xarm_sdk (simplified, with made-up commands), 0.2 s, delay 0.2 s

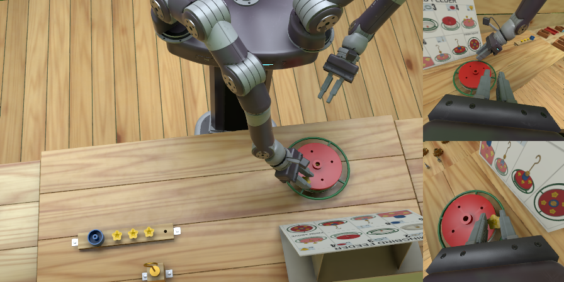R 376 233 93, 15 67 -73, 98 -22 0, 28. L 154 266 227, 80 -40 -45, -46 -89 -1, 18. Base. Camera 945 13 1589, -41 -5 -91, -9 100 -2
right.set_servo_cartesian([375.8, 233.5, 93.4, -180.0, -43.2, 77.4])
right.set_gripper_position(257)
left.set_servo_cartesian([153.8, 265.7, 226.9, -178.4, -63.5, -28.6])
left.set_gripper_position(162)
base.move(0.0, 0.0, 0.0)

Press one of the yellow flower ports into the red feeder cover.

right.set_servo_cartesian([351.6, 290.7, 87.6, -179.8, -43.3, 81.4])
right.set_gripper_position(0)
left.set_servo_cartesian([153.9, 265.7, 226.9, -178.2, -63.5, -28.8])
base.move(-0.2, -0.1, 0.0)
